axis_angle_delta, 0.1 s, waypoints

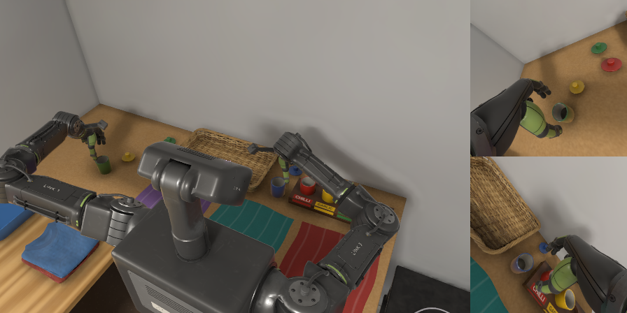R 540 27 120, 6 -7 -100, 93 36 3, 69, tips 15 5 125, 24 89 125, 6 89 125, -10 40 66, -21 39 60. L 333 683 112, 0 0 -100, -85 -52 0, 72, tips 15 -3 124, 24 -90 126, 6 -90 125, -10 -40 66, -21 -39 60. Base. Camera -290 -307 971, 63 41 -66, 51 -86 -5

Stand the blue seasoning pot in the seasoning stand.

right position: -0.4 2.1 -0.7; rotation: 0.61 0.40 -0.69 4.2; gripper: 7.0; thumb: 0.0 0.0 0.0; index: 0.0 0.0 0.0; middle: 0.0 0.1 0.0; ring: 0.0 0.0 -0.1; little: 0.0 0.0 0.0
left position: 0.0 0.0 0.0; rotation: -0.66 -0.22 -0.72 0.4; gripper: 7.2; thumb: 0.0 0.0 0.0; index: 0.0 0.0 0.0; ring: 0.0 0.0 0.0; little: 0.0 0.0 0.0
base: 0.0 0.0 0.0
